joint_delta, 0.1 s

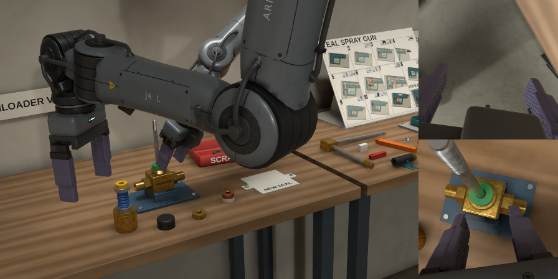R joints 39 47 -88 88 -17 -50 -62, 468 -298 958, 47 -17 -86, -34 -94 0, 48. L joints 6 -3 -20 95 -4 -102 24, 440 90 1072, 0 0 -100, 0 -100 0, 94. Torso joints 728. Base. Camera -50 794 1421, 34 -88 -33, -94 -34 -5

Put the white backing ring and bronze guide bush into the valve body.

R469533467552567466503500 L500500499500500500500500
